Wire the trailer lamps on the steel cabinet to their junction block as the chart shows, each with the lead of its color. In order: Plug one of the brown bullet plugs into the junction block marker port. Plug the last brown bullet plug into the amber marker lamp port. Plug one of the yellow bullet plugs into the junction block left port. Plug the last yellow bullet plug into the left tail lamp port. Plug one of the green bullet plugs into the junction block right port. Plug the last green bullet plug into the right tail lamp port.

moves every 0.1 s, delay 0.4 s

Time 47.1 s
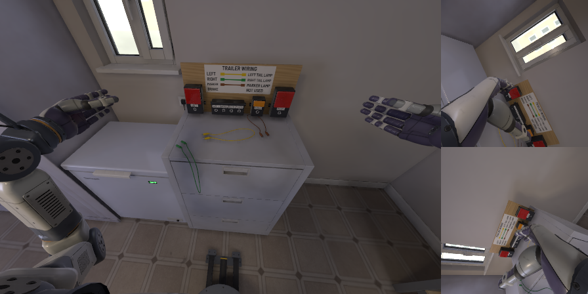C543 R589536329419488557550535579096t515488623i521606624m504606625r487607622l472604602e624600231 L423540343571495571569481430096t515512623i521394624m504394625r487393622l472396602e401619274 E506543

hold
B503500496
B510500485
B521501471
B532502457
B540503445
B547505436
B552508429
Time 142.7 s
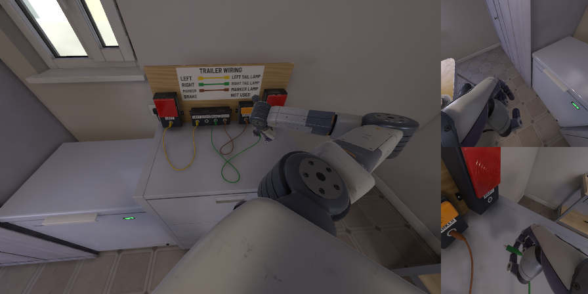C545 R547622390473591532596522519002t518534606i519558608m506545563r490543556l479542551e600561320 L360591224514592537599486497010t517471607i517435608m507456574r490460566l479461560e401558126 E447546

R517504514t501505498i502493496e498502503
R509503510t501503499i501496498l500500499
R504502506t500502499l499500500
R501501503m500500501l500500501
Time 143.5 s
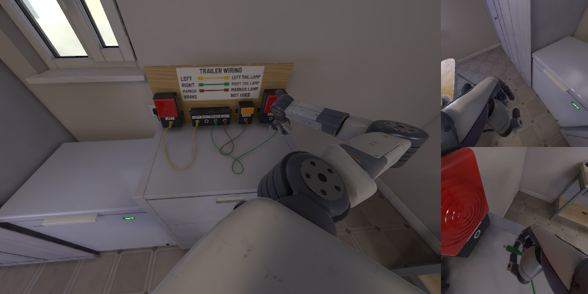C545 R570625405471589535596528507002t518534606i519557608m506545563r490543556l478542551e602562316 L360591224514592537599486497010t517471607i517435608m507456574r490460566l479461560e401558126 E447546

hold
R500500508
R499500517500499500500
R498501525
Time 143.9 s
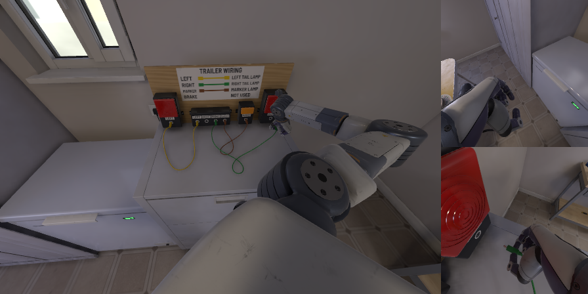C545 R570625406471589535596528507002t518534606i518558608m506545563r490543557l478542552e602562317 L360591224514592537599486497010t517471607i517435608m507456574r490460566l479461560e401558126 E447546

R498501528500499500500
R499501526500499499500e488498519
R499500520501499499500e491500513
R499500513501499500500
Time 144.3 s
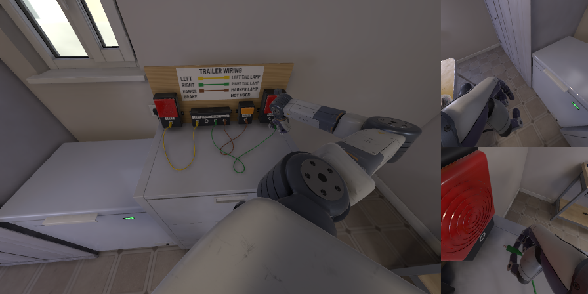C545 R570625410471589534596528508002t518534606i518558608m506545563r490543557l478542552e600562320 L360591224514592537599486497010t517471607i517435608m507456574r490460566l479461560e401558126 E447546

R499500508
R500500507
R500500506
R500500505
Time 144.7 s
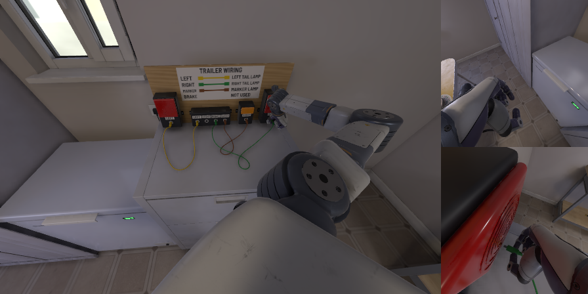C546 R570626419471589534596527509002t518534606i518558608m506545563r490543557l478542552e596561327 L360591224514592537599486497010t517471607i517435608m507456574r490460566l479461560e401558126 E447546

R500500504
Ri501495497
R499500503t501503499i501494497r500500499l500500499
Rt501504498
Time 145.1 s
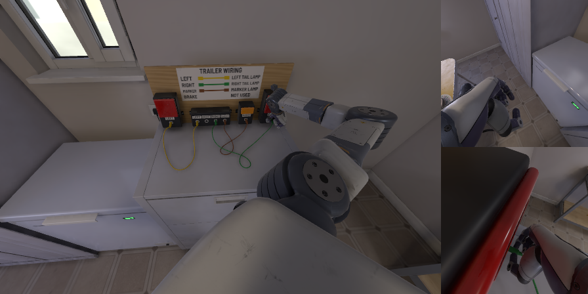C545 R570626422471589534596528510002t517534606i518558608m506545563r490543557l478542552e594560329 L360591224514592537599486497010t517471607i517435608m507456574r490460566l479461560e401558126 E447546

Rt501505497i501493496m500500499
Rt501506497i501492496
R500500497501500500500i502492496
R500500487503502500500
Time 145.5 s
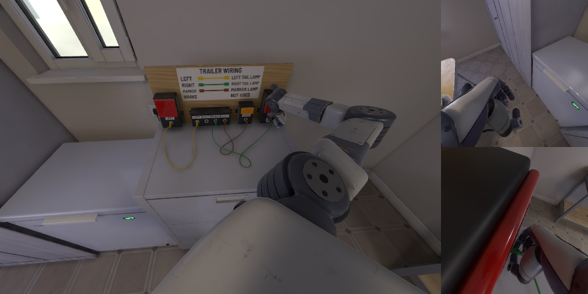C545 R570626423471589535596528510002t517534606i518557607m506545563r490543556l478542551e594560330 L360591224514592537599486497010t517471607i517435608m507456574r490460566l479461560e401558126 E447546

R501500477505503500500t501505498i501493497
R502498473506503501500t501502499i500496498e517507473
R502497476506503501500i500497498m500500501e514507476
R501498483505503501500e509506483
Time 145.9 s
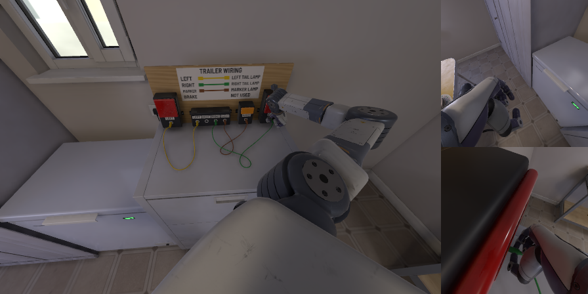C546 R570626421471589536596527509001t517534606i519557607m506545563r490543556l478542551e595560327 L360591224514592537599486497010t517471607i517435608m507456574r490460566l479461560e401558126 E447546

R500500491t500502499r499500501l501500501
R500502497501501500500m500500501
hold
hold
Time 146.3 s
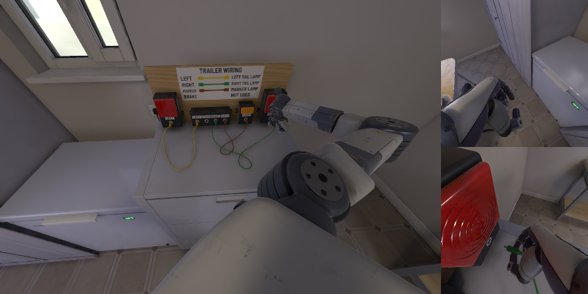C545 R570624413472585544596527507002t518534606i519558607m506545563r490543556l478542551e600562320 L360591224514592537599486497010t517471607i517435608m507456574r490460566l479461560e401558126 E447546

hold
R500499505500498500500
R499500511501497500500
R498501517501497500500
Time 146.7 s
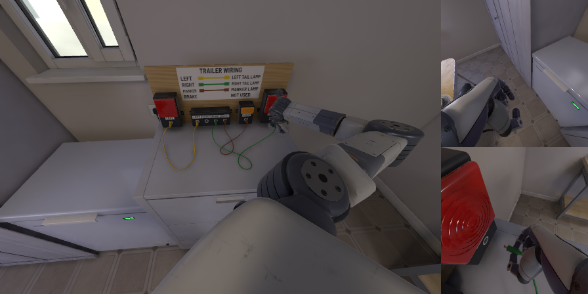C546 R570625411473584546596527507002t518534606i519558607m506545564r489543557l478542552e601563317 L360591224514592537599486497010t517471607i517435608m507456574r490460566l479461560e401558126 E447546

R498501519501497500500
R498500517501497500500
R499500513501497500500
R500500510
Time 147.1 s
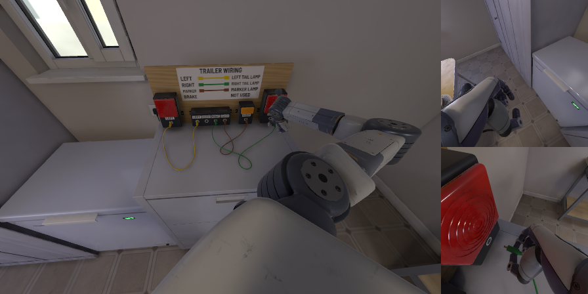C545 R570625415471584546596527510002t518534606i519558607m506545564r489543557l478542552e600562320 L360591224514592537599486497010t517471607i517435608m507456574r490460566l479461560e401558126 E447546

R500500507
R499500506
R499500506e497503504
R500500506
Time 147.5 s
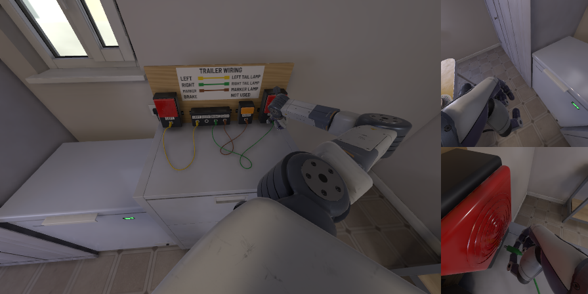C545 R569625421469584546595527514002t518534606i519558607m506545564r489543557l478542552e598561324 L360591224514592537599486497010t517471607i517435608m507456574r490460566l479461560e401558126 E447546

R500500504
R500499503
Rt501503498i501495498r500500499
Rt501504498i501494498m500500499l500500499
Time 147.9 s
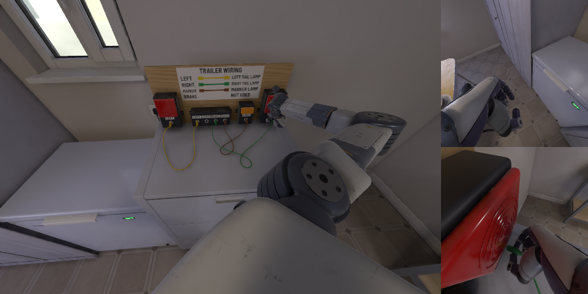C545 R569625423469584546595527514002t518534606i519558607m506545564r489543557l478542552e597562325 L360591224514592537599486497010t517471607i517435608m507456574r490460566l479461560e401558126 E447546

R499501502t501505498
Rt501506498i501493497
R499500502500501500500t502512494i503488493
R498500503500504500500t503519489i504482488m500500501l501500501
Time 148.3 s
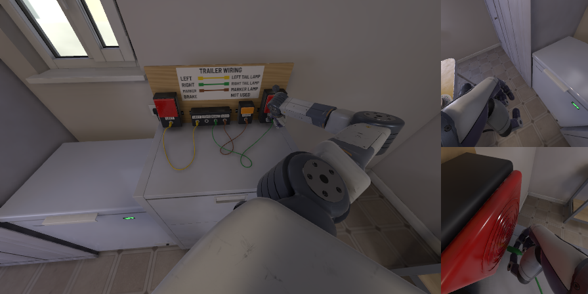C545 R569625424469584546595527514002t518534606i519558607m506545564r489543557l478542552e596562326 L360591224514592537599486497010t517471607i517435608m507456574r490460566l479461560e401558126 E447546

R498501505500505500500t503520488i504481487
R497501506500505500500t503520488m500501500l501500500
R497500507500504500500t503519489i504481488m500500499l500500499
R496500509500504501500r500500499
